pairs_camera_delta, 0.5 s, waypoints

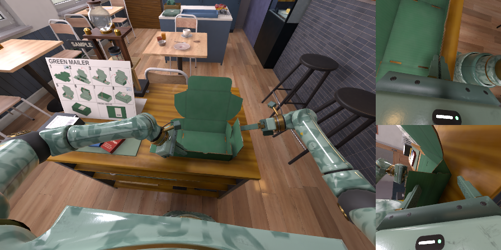R 250 16 576, -87 17 45, 46 2 89, 90. L -17 112 529, 63 53 57, -10 78 -62, 3. Base. Head 6 53. Camera 1346, 0 -61 -80

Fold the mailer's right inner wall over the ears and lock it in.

R: position x=-13 y=-13 z=+15 rotation rx=+13.5 ry=-14.8 rz=-6.3 | L: position x=+0 y=+2 z=+2 rotation rx=-0.3 ry=+0.0 rz=+0.6 grip=-3
